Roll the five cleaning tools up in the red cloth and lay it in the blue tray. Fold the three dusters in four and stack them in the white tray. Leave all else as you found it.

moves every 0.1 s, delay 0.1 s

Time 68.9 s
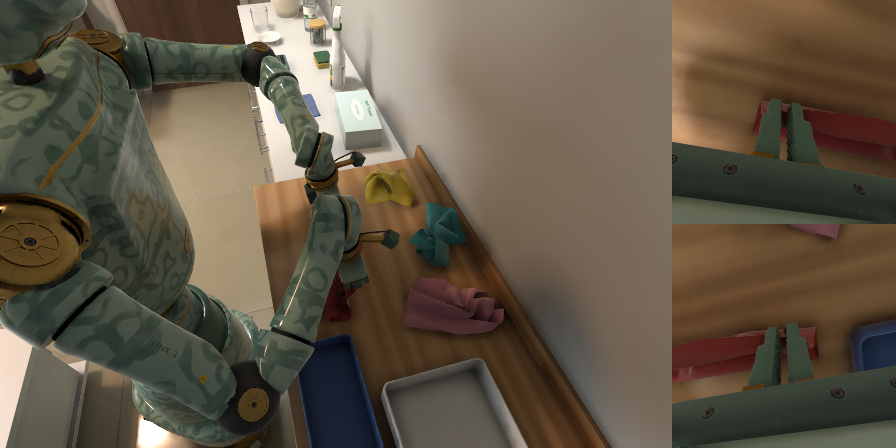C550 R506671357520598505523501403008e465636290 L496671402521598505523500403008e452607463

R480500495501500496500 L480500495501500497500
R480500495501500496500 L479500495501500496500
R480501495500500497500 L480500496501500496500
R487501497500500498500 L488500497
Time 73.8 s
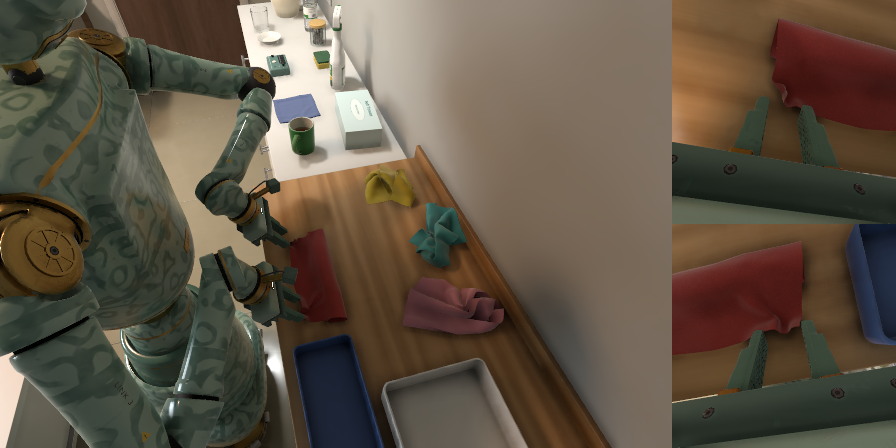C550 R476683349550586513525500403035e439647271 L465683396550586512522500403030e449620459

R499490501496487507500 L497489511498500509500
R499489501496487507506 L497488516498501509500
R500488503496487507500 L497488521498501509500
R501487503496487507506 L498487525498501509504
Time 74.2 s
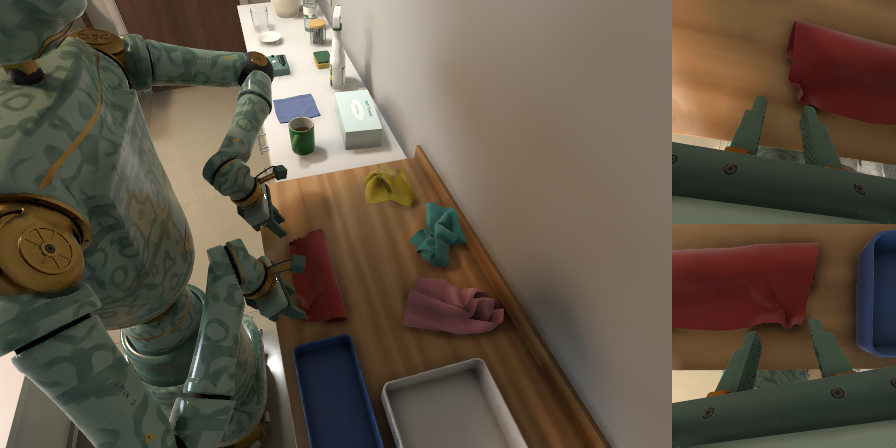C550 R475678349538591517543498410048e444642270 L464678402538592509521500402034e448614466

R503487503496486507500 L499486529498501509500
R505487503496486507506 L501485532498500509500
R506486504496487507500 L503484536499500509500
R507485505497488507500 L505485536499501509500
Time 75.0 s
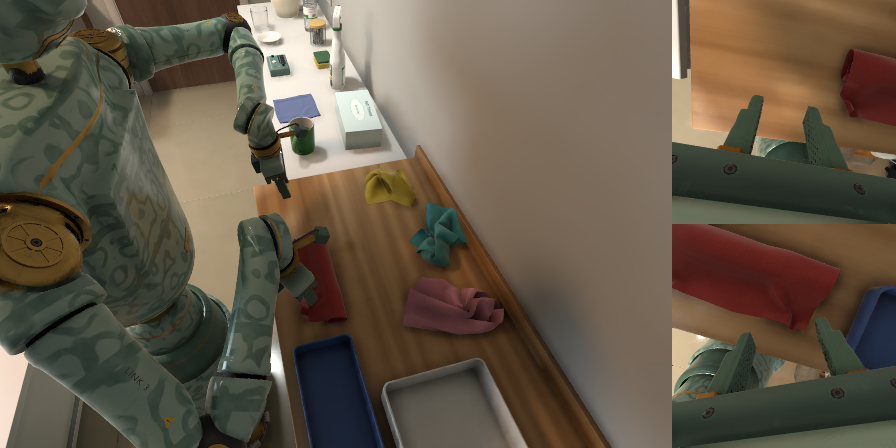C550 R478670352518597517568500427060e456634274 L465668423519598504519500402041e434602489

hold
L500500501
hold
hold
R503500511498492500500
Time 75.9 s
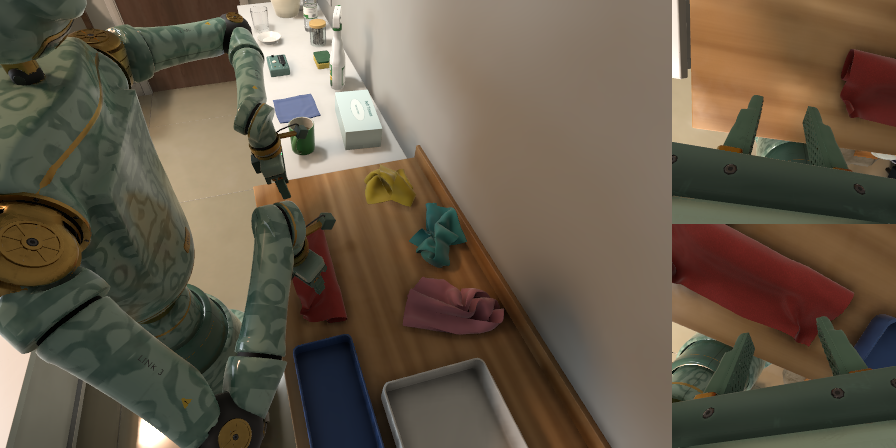C550 R481670360513598515580499440063e462634282 L465668423519598504519501402041e434602489

R506503520496482501500
R506504519496483501500
R506505517496483502503
R506505514496483502500
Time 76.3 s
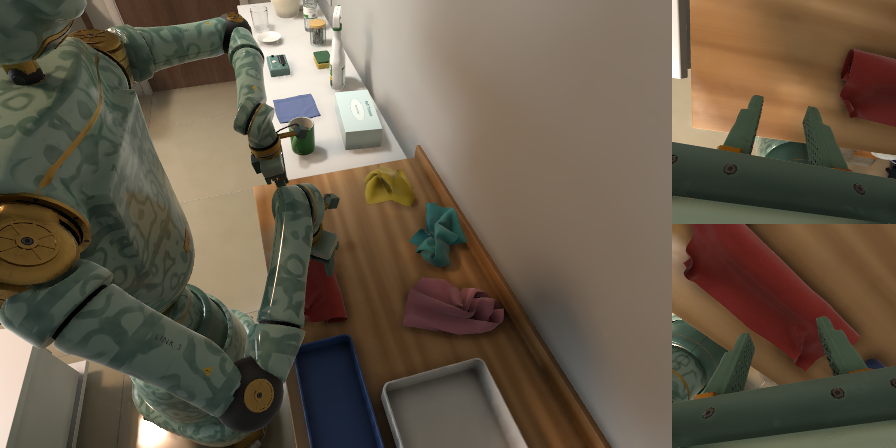C550 R484672369507599511593498464063e467634293 L465668423519598504519501402041e434602489

R504506512496483501500
R504506511496483501500
R503507510496483501500e501503519
R503509508496484500500e498506516
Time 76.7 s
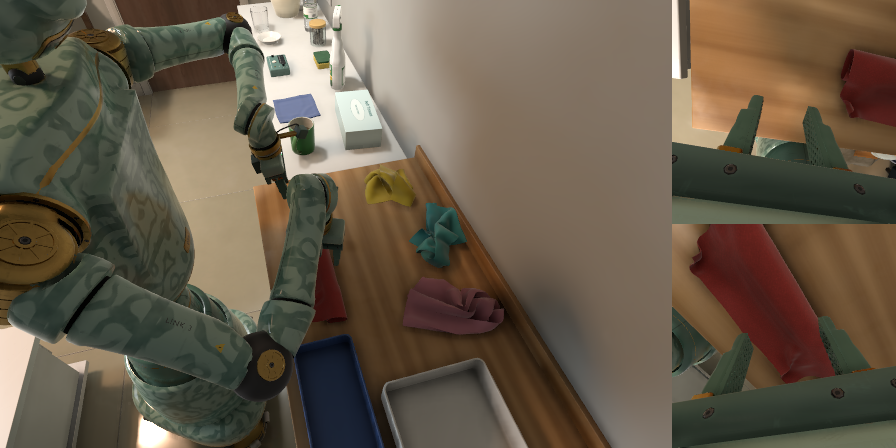C550 R487675374501600506600499490066e469634302 L465668423519598504519501402041e434602489

R503511507498484500500
R502512505498484500500
R502513503498486499500
R501513502499491499500
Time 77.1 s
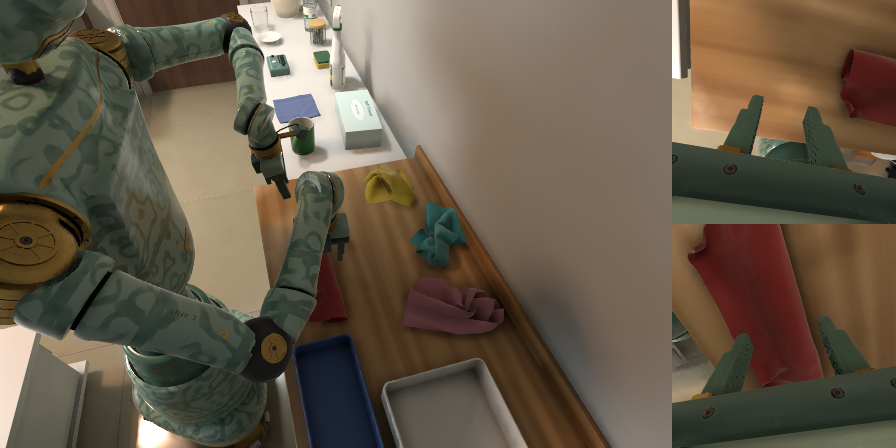C550 R488680377499600501599500516066e468637309 L465668423519598504519501402041e434602489

R500513500
R499512500
R499511500
R499511500
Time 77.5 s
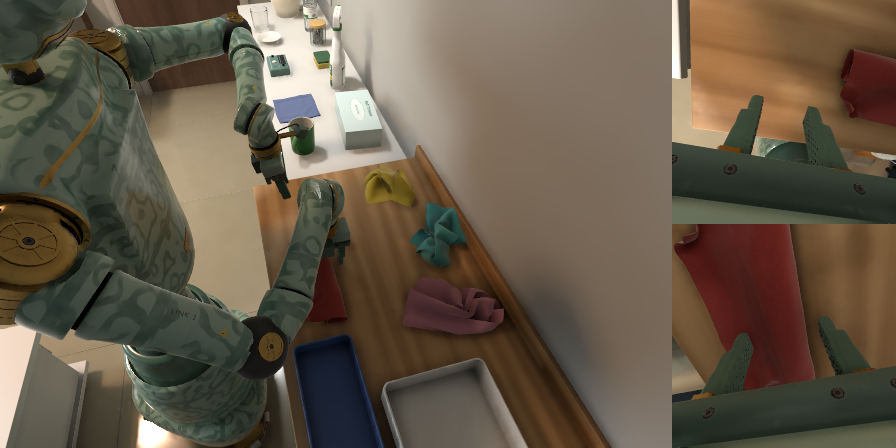C550 R489686378500600500597500523066e466640310 L465668423519598504519501402041e434602489

R499510500
R500506500
hold
hold
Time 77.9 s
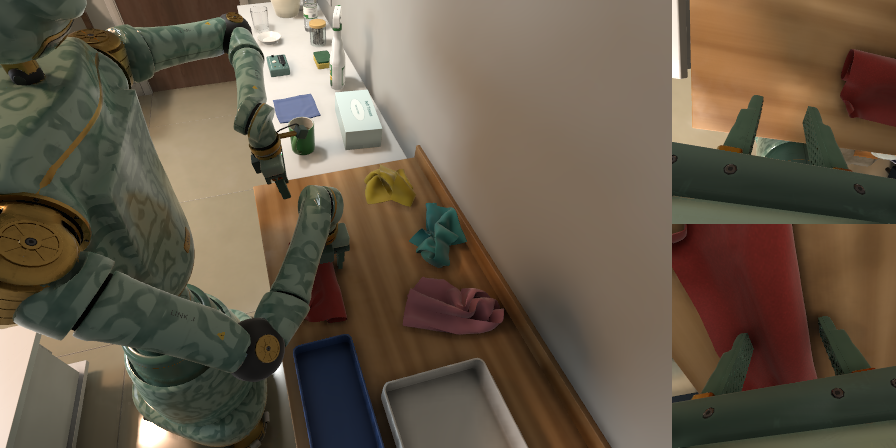C550 R489690378500600500597500523066e464642310 L465668423519598504519501402041e434602489

hold
R499500499500500500497
R499501500
R500501500500500500497
R500500500
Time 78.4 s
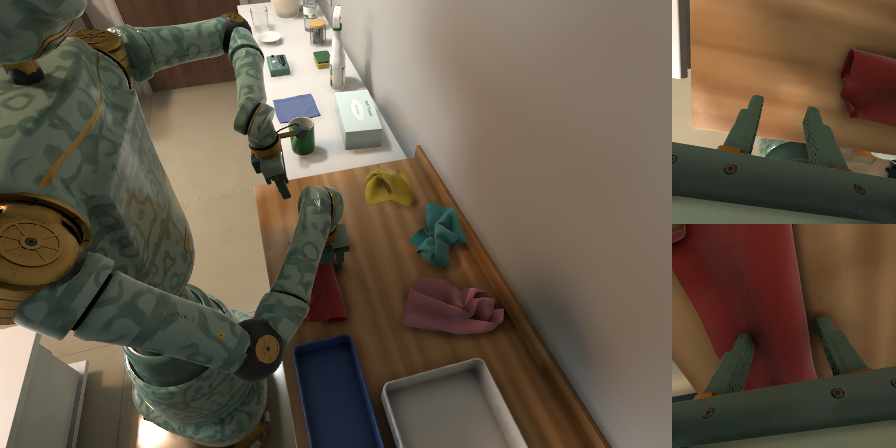C550 R489690378500600500597500523060e464642310 L465668423519598504519501402041e434602489

R500499500500500500497
hold
R499500500501500500497
hold
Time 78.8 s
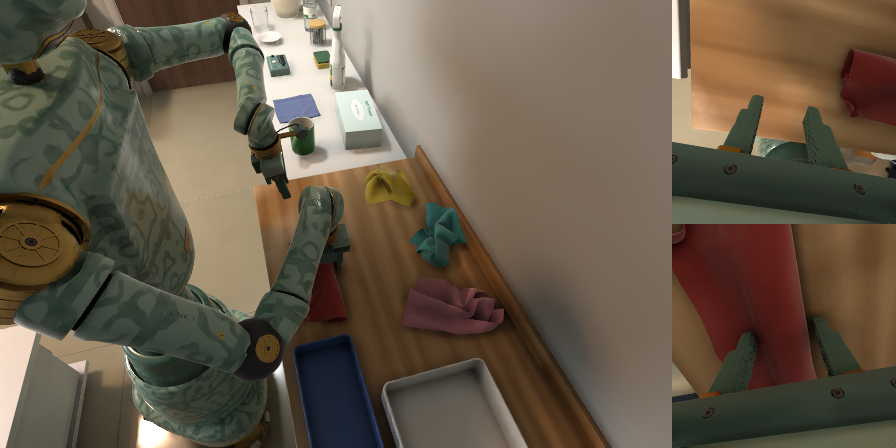C550 R489690378500600500597500523057e464642310 L465668423519598504519501402041e434602489

R500499499500500500497
R500499500
R500500500500500500497
hold
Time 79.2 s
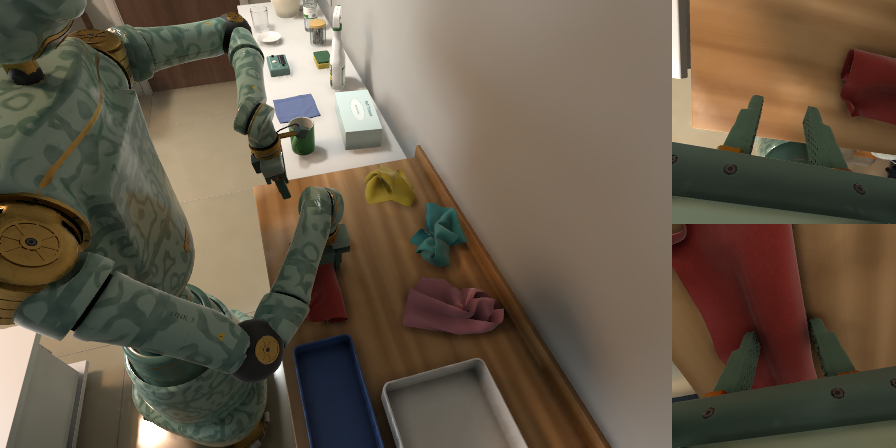C550 R489690378500600501597500523051e464642310 L465668423519598504519501402041e434602489

R499499500500500500497
R499499500
hold
R500500500500500500497
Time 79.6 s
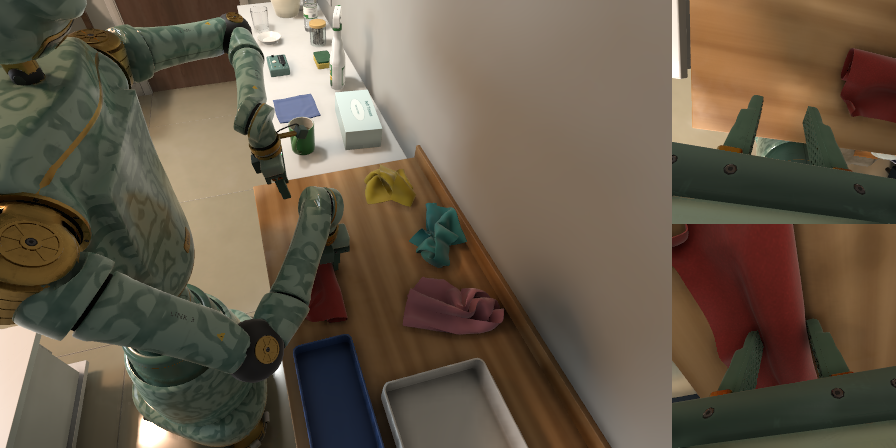C550 R489690378500600501597500523045e464642310 L465668423519598504519501402041e434602489

hold
R500500500500500500497
hold
R499499500500500500497
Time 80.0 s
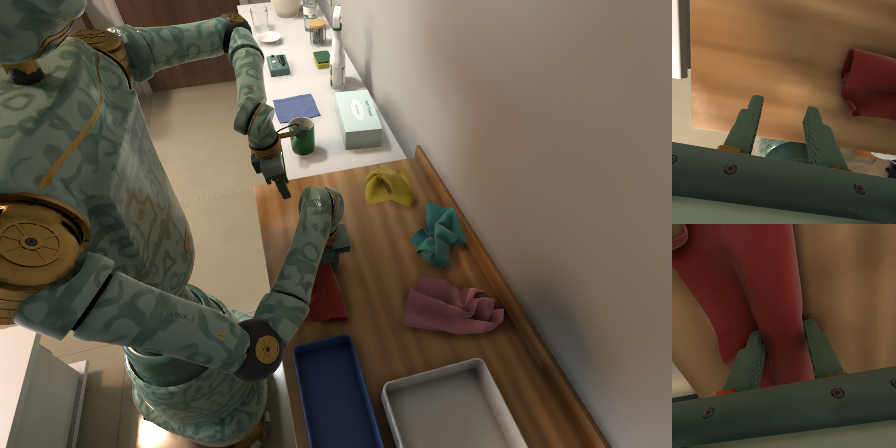C550 R489690378500600501597500523039e464642310 L465668423519598504519501402041e434602489

hold
R500500499500500500497
hold
R500500500500500500497
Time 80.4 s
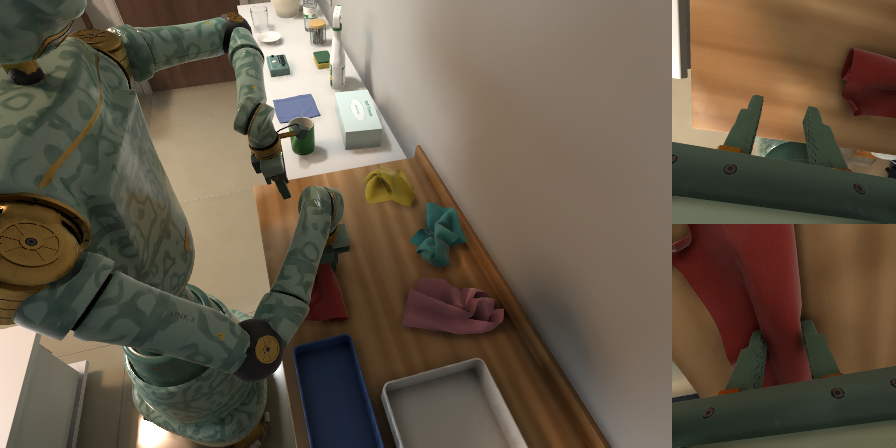C550 R489690378500600501597500523035e464642310 L465668423519598504519501402041e434602489

hold
R499500500500500500497
Re497503501
hold
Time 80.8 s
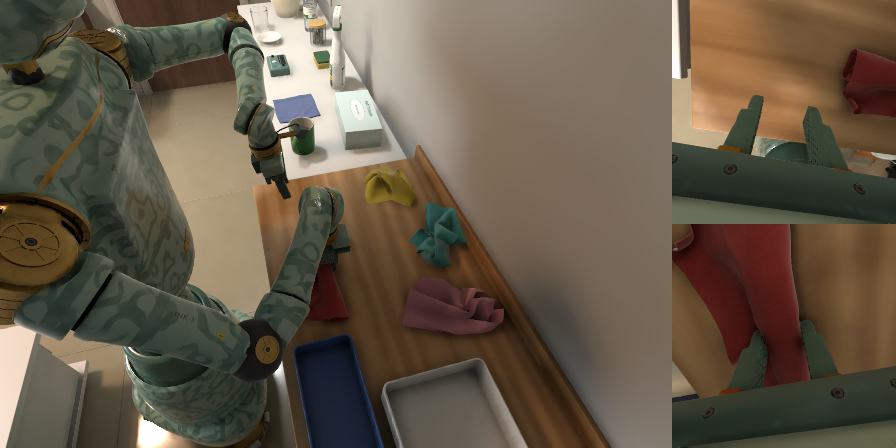C550 R489690378500600501597500523033e464642310 L465668423519598504519501402041e434602489

hold
hold
hold
hold
R500498500
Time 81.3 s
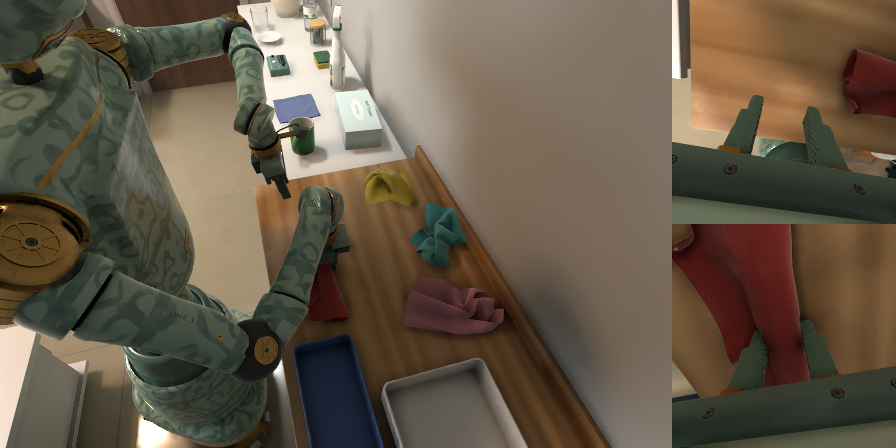C550 R489690378500600501597500523033e463642310 L465668423519598504519501402041e434602489

R500496500
R500493500500500499497
R500491499
R500489499
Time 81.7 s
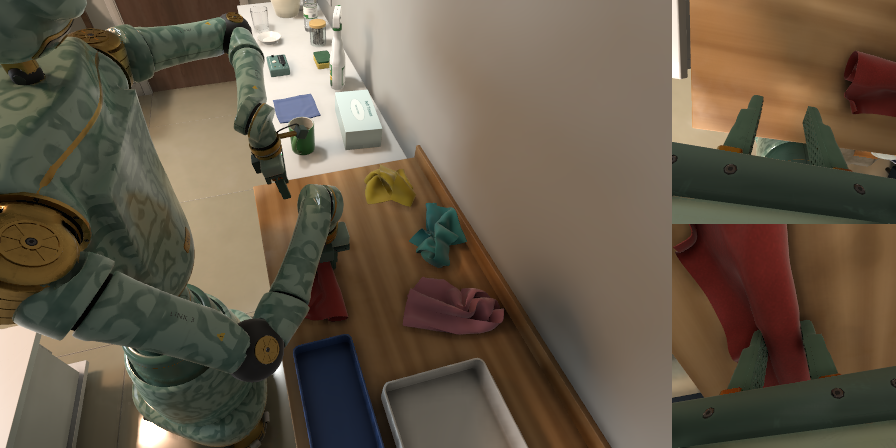C550 R489688378500600501597499523033e464642310 L465668423519598504519501402041e434602489

R499487499
R500484498
R500482496
R500481496
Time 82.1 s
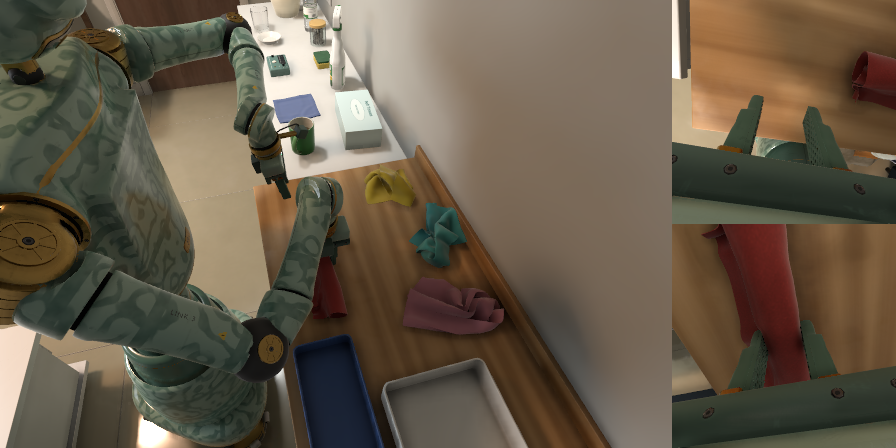C550 R489682377501600501597499523033e466639309 L465668423519598504519501402041e434602489

R500480496
R500481495
R500483494
R501485493
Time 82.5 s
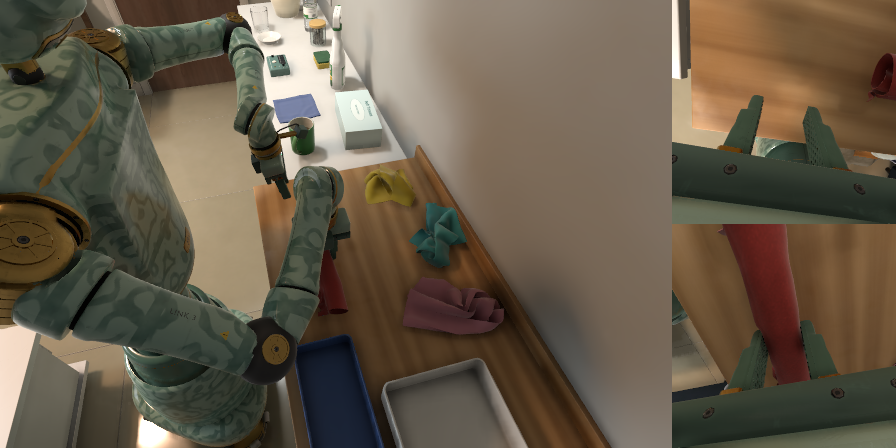C550 R489673375501600501597499523033e471632306 L465668423519598504519501402041e434602489

R501486491
R502488489
R501490489500500501500e502495491
R501493492e500498494
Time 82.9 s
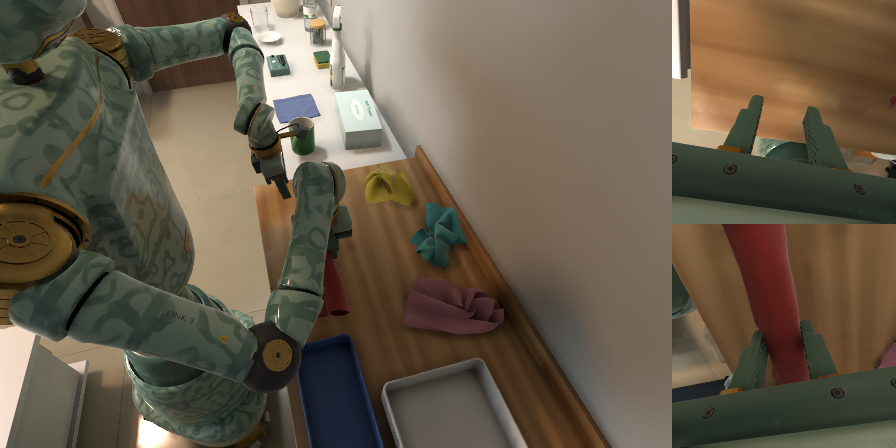C550 R489668371501600501597499523033e472629303 L465668423519598504519501402041e434602489

hold
hold
hold
hold
hold
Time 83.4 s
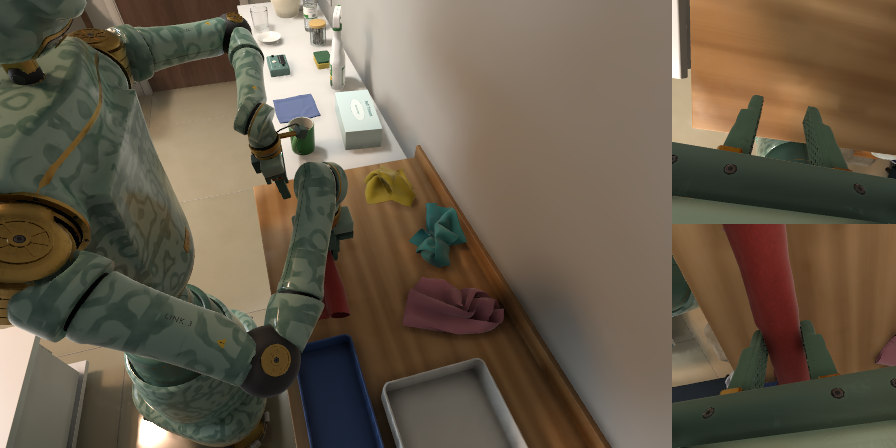C550 R490667370500600501597500523033e472629301 L465668423519598504519501402041e434602489

hold
hold
hold
hold
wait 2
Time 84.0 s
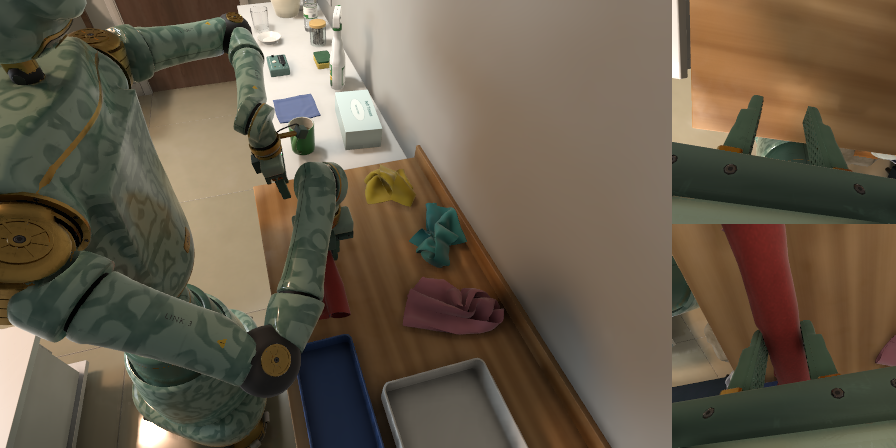C550 R490667370500600501597500523033e472629301 L465668423519598504519501402041e434602489

hold
hold
hold
hold
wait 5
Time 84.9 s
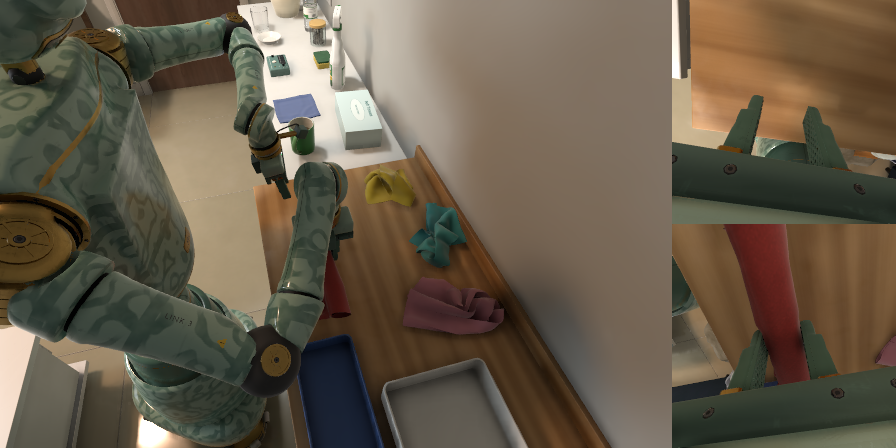C550 R490667370500600501597500523033e472629301 L465668423519598504519501402041e434602489

hold
hold
hold
hold
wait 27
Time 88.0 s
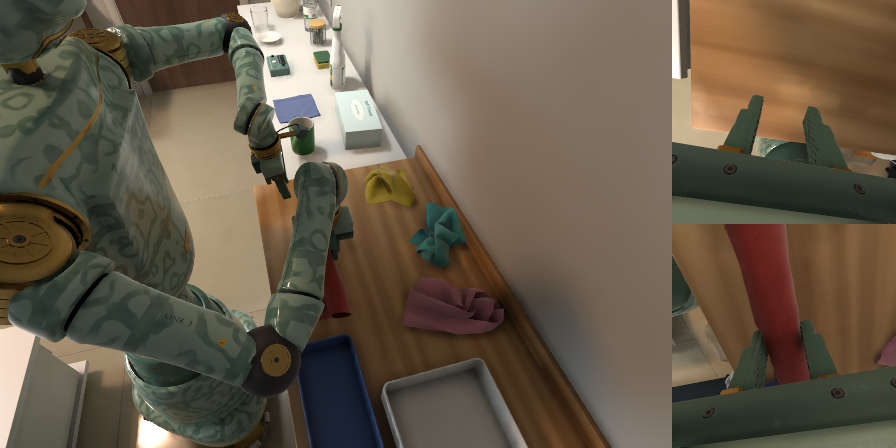C550 R490667370500600501597500523033e472629301 L465668423519598504519501402041e434602489

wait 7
R500499497
R503497485500500499500
R506495472500500498500
R508495465500500497500
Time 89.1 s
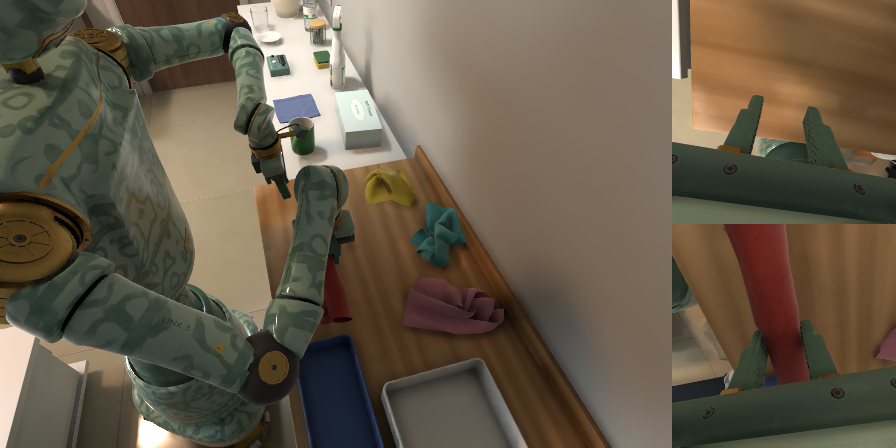C550 R491667365501600501597499523033e472628298 L465668423519598504519501402041e434602489

R508496465500500497500
R507496466500500498500e489500472 L499500500
R508496467500500498500
R508497468500500498500
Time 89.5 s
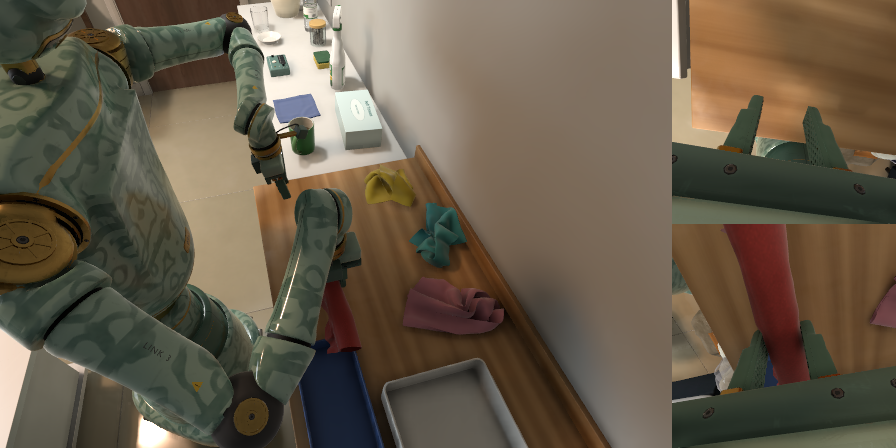C550 R494665348506600501597494523033e466627282 L465668423519598504519501402041e434602489

R507498468500500497500
R506499469500500497500
R507499469500500498500
R507499468500500498500e483500478
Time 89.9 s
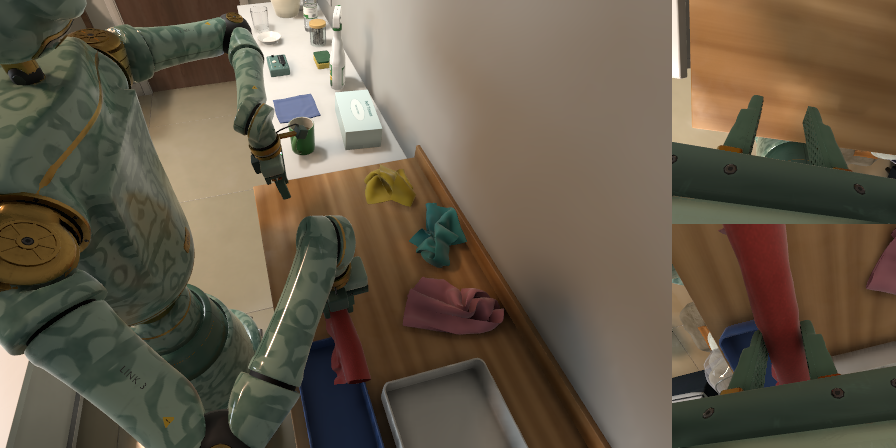C550 R497664336509600502597491523033e462626273 L465668423519598504519501402041e434602489

R507500467500500497500
R508501466500500497500
R508501466500500497500
R507502465500500497500
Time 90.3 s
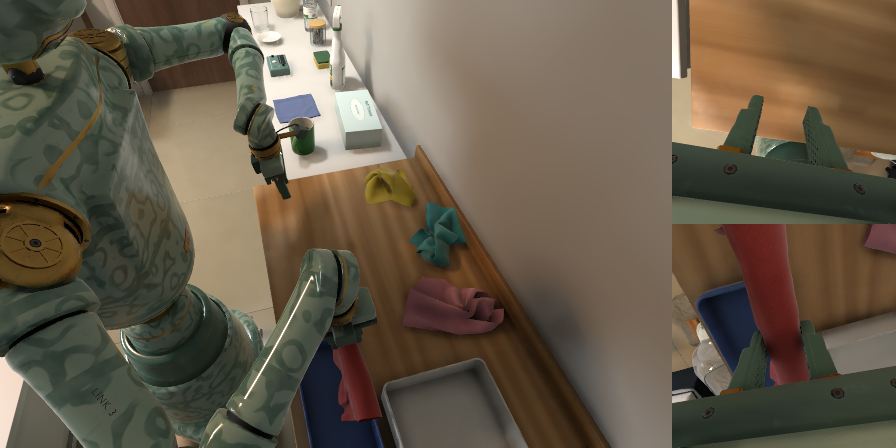C550 R501664321513599502596487523033e454625263 L465668423519598504519501402041e434602489

R507502466
R507502467500500498500
R507503470501500497500
R506504474501500497500
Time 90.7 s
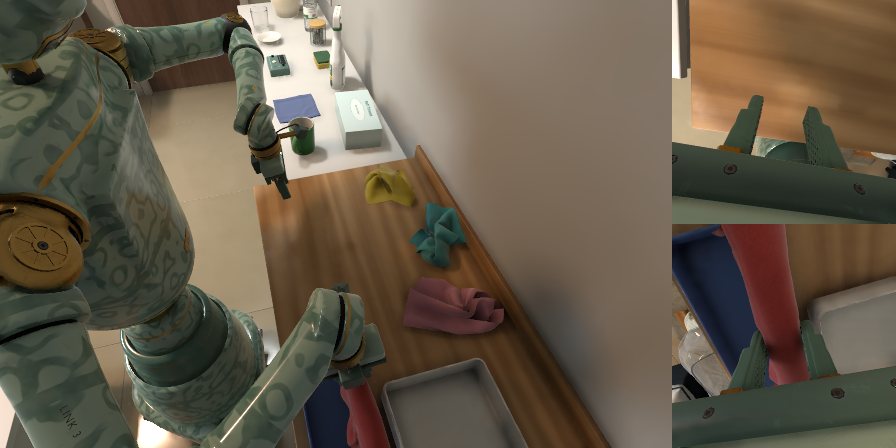C550 R504666306517599503596483524033e446622255 L465668423519598504519501402041e434602489

R504504478500500497500e486497490
R503504483500500497500
R502504488500500497500
R501507493
